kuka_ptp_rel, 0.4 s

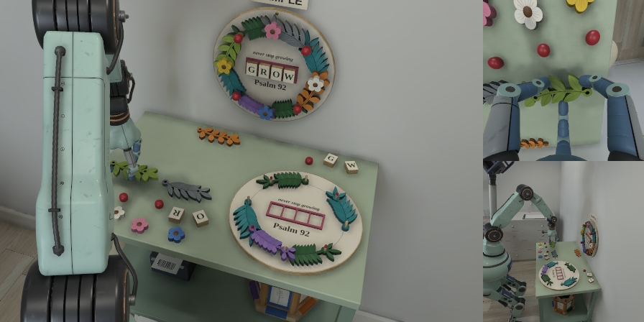R joints -25 29 104 -7 38 -21, 425 210 45, 1 0 -100, 63 78 0, 49, tips 0 -31 146, 31 18 146, -26 15 146. Torso joints 231. Base. Camera -280 -272 812, 72 19 -67, 29 -96 4

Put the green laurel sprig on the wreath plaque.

PTP_REL {A1 5.63, A2 -2.74, A3 1.71, A4 1.51, A5 0.84, A6 9.57}
GRIP(33.7)
